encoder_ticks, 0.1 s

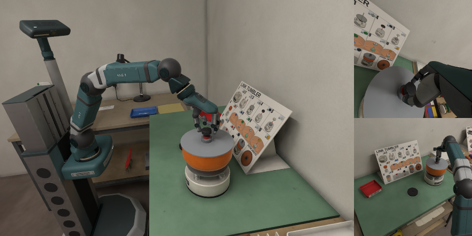R joints 29 26 60 57 0, 637 -298 237, 0 0 -100, 88 -48 0, 21, tips 15 22 125, 15 75 125, 7 43 70. Torso joints 413. Camera 519 -872 575, 3 90 -44, 99 -7 -8
2374,2347,2729,2694,2048,21,15,22,125,15,75,125,7,43,70,413

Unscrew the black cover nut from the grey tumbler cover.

2374,2347,2728,2694,2048,2,17,36,122,15,61,123,6,43,69,413
